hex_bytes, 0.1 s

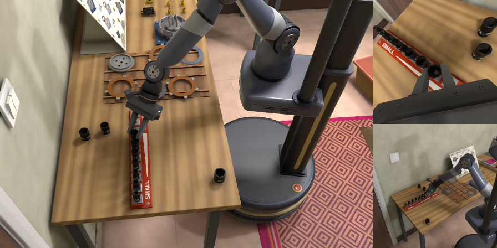R -163 991 742, -35 78 -52, -83 -1 55, 28. Base. Camera 1045, 1 79 62, 100 -1 0

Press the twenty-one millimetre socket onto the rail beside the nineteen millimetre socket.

800800800800800800FFF800800800
